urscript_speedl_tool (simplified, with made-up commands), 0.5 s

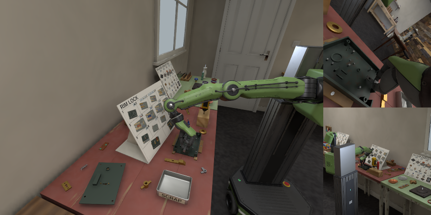R 137 513 581, -10 96 -25, 94 1 -35, 0, tips 15 36 124, 16 56 126, 7 45 64, -10 43 56. Base. Camera 550, 2 45 89, 100 -3 0

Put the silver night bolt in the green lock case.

speedl(in_tool([0.004, 0.000, 0.017, 0.03, 0.00, -0.01]), a=5)
rq_move(255)
set_thumb([0.000, 0.000, 0.000])
set_index([0.000, 0.000, 0.000])
set_middle([0.000, 0.000, 0.000])
set_ring([0.000, 0.000, 0.000])
set_base([0.000, 0.000, 0.000])
